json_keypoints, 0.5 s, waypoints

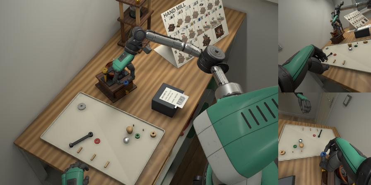R 533 -330 1020, -18 20 -96, 72 69 1, 8, tips 18 30 107, 18 61 109, 6 44 66, -10 42 58, -21 41 53. L 564 85 968, 1 -55 -83, -41 76 -51, 16, tips 15 -32 124, 21 -62 125, 4 -62 125, -13 -63 122, -28 -65 109. Base. Camera 256 473 2004, 16 -61 -78, -97 -25 -1
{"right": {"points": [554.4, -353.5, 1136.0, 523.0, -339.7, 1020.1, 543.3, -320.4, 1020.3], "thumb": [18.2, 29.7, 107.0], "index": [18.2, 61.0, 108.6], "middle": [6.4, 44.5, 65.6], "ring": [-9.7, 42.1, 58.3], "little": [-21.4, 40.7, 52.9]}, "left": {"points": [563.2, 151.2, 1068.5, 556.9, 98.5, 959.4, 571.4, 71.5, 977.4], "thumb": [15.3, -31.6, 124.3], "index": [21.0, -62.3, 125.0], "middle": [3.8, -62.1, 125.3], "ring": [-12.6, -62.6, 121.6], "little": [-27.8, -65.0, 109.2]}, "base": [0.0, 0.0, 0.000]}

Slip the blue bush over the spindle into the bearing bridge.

{"right": {"points": [600.9, -426.3, 1183.4, 580.7, -400.8, 1067.5, 599.1, -393.1, 1067.6], "thumb": [17.1, 34.3, 104.1], "index": [19.2, 54.0, 104.5], "middle": [6.4, 44.5, 64.0], "ring": [-10.7, 42.6, 56.7], "little": [-21.5, 41.7, 51.8]}, "left": {"points": [563.3, 151.4, 1068.4, 556.9, 98.7, 959.3, 571.5, 71.6, 977.4], "thumb": [15.4, -31.4, 124.3], "index": [21.0, -62.4, 124.8], "middle": [3.9, -62.6, 125.0], "ring": [-12.6, -63.1, 121.7], "little": [-27.8, -64.2, 109.2]}, "base": [0.1, 0.1, 0.000]}
